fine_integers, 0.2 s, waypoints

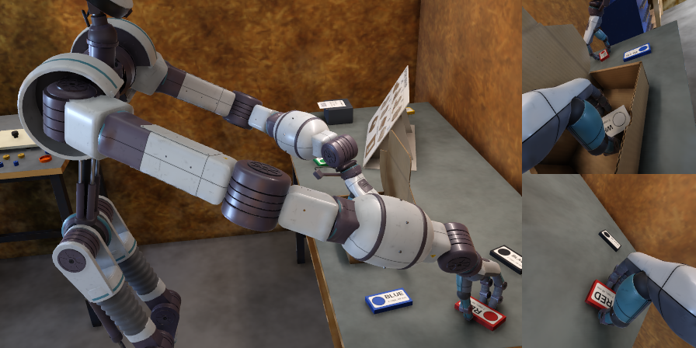R 943 -345 22, 8 -10 -99, 82 58 1, 49, tips 21 21 153, 30 90 154, 5 91 154. L 730 -8 24, 0 -1 -100, -69 72 -1, 66, tips 21 -14 153, 30 -101 154, 6 -101 155. Base. Camera 487 -1345 946, -4 88 -47, 100 0 -7
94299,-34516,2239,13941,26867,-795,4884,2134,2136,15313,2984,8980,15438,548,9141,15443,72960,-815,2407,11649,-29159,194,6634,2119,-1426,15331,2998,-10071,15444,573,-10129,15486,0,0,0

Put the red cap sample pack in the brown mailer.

94300,-34516,3239,13941,26862,-791,3421,2223,3601,15108,2981,7978,15236,550,8647,15302,72954,-812,2422,11650,-29161,195,6637,2124,-1440,15333,2992,-10060,15446,578,-10137,15480,-7,-1,0
